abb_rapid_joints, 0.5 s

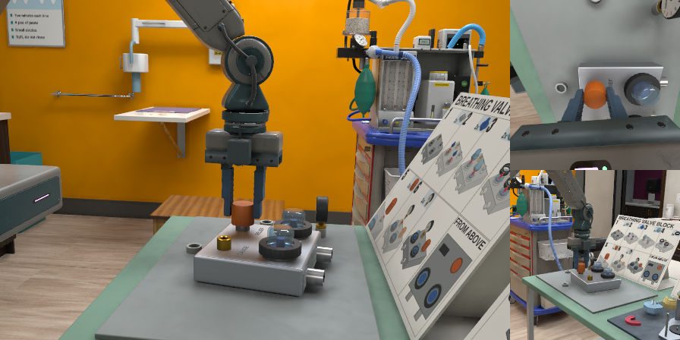R joints 13 36 19 104 -16 42 -69, 565 10 82, 0 0 -100, 99 -11 0, 35. Torso joints 564. Base. Camera 642 -716 290, -8 98 -20, 100 9 3
MoveAbsJ [13.1,36.1,18.8,104.4,-16.5,42.3,-69.1], vmax, fine, tool0;
g_MoveTo 35.0;
Set_torso [564.2];
Set_base [0.0,0.0,0.0];

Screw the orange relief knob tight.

MoveAbsJ [0.9,34.8,2.7,104.3,-2.3,41.1,-16.2], vmax, fine, tool0;
g_MoveTo 29.8;
